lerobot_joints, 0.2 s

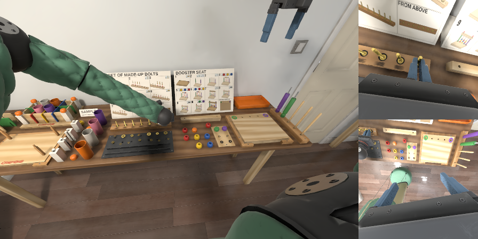R joints 21 119 0 117 124 -96 23, 490 -555 525, 0 0 -100, 0 -100 0, 110. L joints 108 -2 -133 102 -139 51 -62, 766 -214 52, 67 -21 -71, -30 -95 0, 6. Torso joints 679. Base. Camera 138 -40 620, 69 -30 -66, -40 -92 0
{"right_j1.pos": 20.5, "right_j2.pos": 118.9, "right_j3.pos": 0.4, "right_j4.pos": 116.5, "right_j5.pos": 124.2, "right_j6.pos": -96.5, "right_j7.pos": 23.3, "right_grip.pos": 100, "left_j1.pos": 108.4, "left_j2.pos": -1.9, "left_j3.pos": -132.5, "left_j4.pos": 102.3, "left_j5.pos": -138.5, "left_j6.pos": 50.7, "left_j7.pos": -62.4, "left_grip.pos": 6, "t1.pos": 678.8, "forward.pos": 0.0, "left.pos": 0.0, "turn_left.pos": 0.0}

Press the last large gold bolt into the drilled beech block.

{"right_j1.pos": 20.3, "right_j2.pos": 118.9, "right_j3.pos": 0.5, "right_j4.pos": 116.5, "right_j5.pos": 124.3, "right_j6.pos": -96.4, "right_j7.pos": 23.3, "right_grip.pos": 100, "left_j1.pos": 108.4, "left_j2.pos": -1.9, "left_j3.pos": -132.5, "left_j4.pos": 102.3, "left_j5.pos": -138.5, "left_j6.pos": 50.7, "left_j7.pos": -62.3, "left_grip.pos": 0, "t1.pos": 678.7, "forward.pos": 0.0, "left.pos": -0.1, "turn_left.pos": 0.0}
